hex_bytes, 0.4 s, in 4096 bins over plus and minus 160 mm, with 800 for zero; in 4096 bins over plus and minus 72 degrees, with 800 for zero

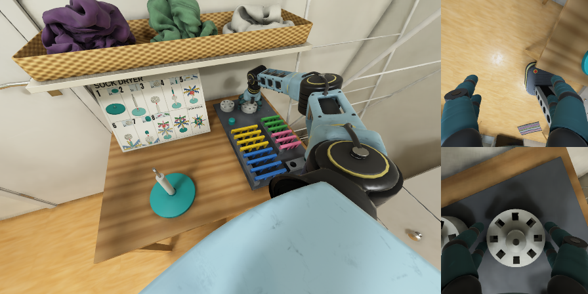R 163 541 684, 2 95 31, 100 0 -8, 96, tips 19 -56 131, 19 56 131, -19 56 131, -19 -55 131. L -483 334 -68, 0 100 0, 79 0 62, 112, tips 19 66 131, 19 -66 131, -19 -66 131, -19 66 131. Base. Head -38 54. Camera 570, 0 81 59, 100 0 0

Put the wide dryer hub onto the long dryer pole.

80380C7F67F67FF7EE4BB7FF882801800783801800776804800884801800800800800800800000800800800800800800800800800800800800800800800800800
